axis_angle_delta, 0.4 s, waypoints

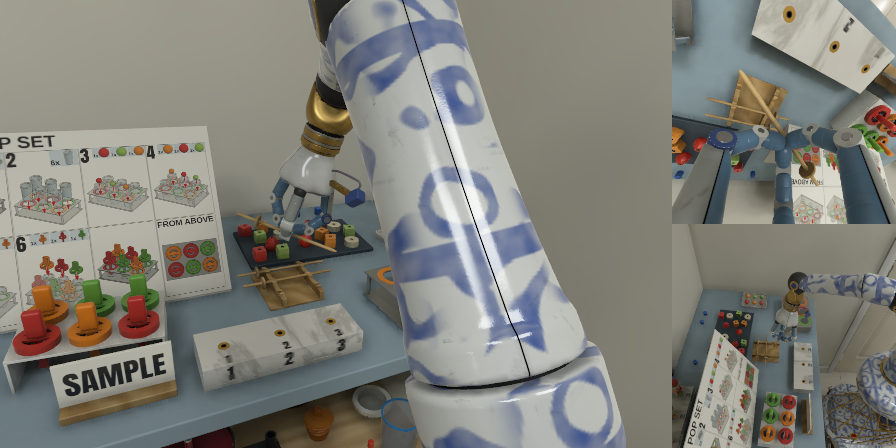R 596 -52 135, 15 25 -96, 6 96 27, 1, tips 0 -8 132, 9 5 132, -6 3 132. Base. Camera -21 174 438, 82 -41 -40, -43 -90 5

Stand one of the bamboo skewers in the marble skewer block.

position: -1.3 1.9 1.4; rotation: 0.52 0.22 -0.82 26.8; gripper: 0.0; thumb: 0.0 0.4 -0.2; index: -0.7 -0.4 -0.5; middle: 0.8 -0.4 -0.6
